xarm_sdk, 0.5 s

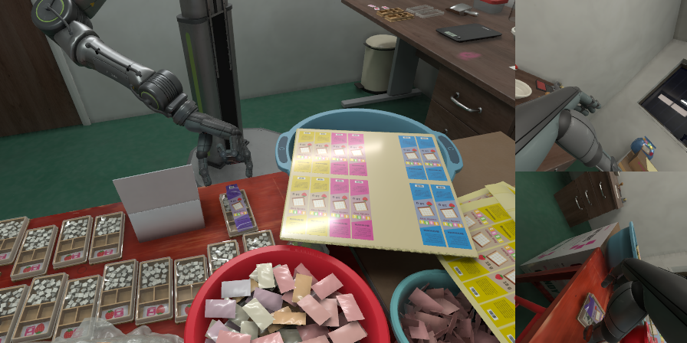R 425 -628 56, 42 -39 -82, 69 73 0, 56, tips 18 5 148, 18 105 149, 7 52 89, -12 48 79, -25 46 71. L 673 370 341, 48 -87 -12, -88 -46 -11, 114, tips 18 13 147, 25 -124 148, 5 -124 149, -15 -125 145, -33 -123 122. Camera 865 -1139 601, -44 64 -63, 85 53 -6
right.set_servo_cartesian([424.7, -627.7, 55.8, -179.8, 35.0, 136.8])
right.set_gripper_position(414)
right.move_thumb(18.1, 4.9, 148.2)
right.move_index(17.9, 105.0, 149.2)
right.move_middle(7.5, 51.6, 88.5)
right.move_ring(-11.7, 48.2, 78.6)
right.move_little(-25.5, 46.4, 70.9)
left.set_servo_cartesian([673.0, 369.8, 341.2, -135.8, -80.6, -105.9])
left.set_gripper_position(850)
left.move_thumb(17.9, 12.6, 147.0)
left.move_index(25.1, -124.1, 148.4)
left.move_middle(4.7, -124.5, 149.1)
left.move_ring(-14.9, -125.3, 144.7)
left.move_little(-33.4, -123.0, 122.4)

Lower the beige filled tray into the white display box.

right.set_servo_cartesian([437.9, -640.5, 28.1, -179.8, 35.0, 136.6])
right.set_gripper_position(379)
right.move_thumb(18.1, 8.5, 148.2)
right.move_index(17.9, 102.3, 149.2)
right.move_middle(7.5, 52.1, 88.8)
right.move_ring(-11.7, 47.2, 78.6)
left.set_servo_cartesian([673.0, 370.1, 341.0, -135.4, -80.6, -106.4])
